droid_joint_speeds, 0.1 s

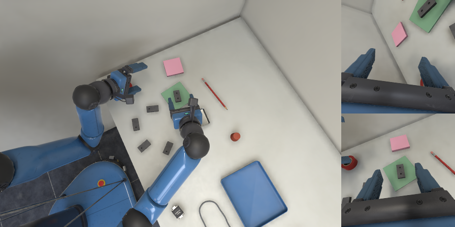R joints -30 53 68 39 -80 139, 640 265 106, 17 81 -56, 98 -20 0, 70. L joints 23 21 140 2 -106 98, 529 401 123, 77 29 -57, -47 -35 -81, 94. Torso joints 424. Camera 505 45 817, 11 26 -96, 92 -38 0

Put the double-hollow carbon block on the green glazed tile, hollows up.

done
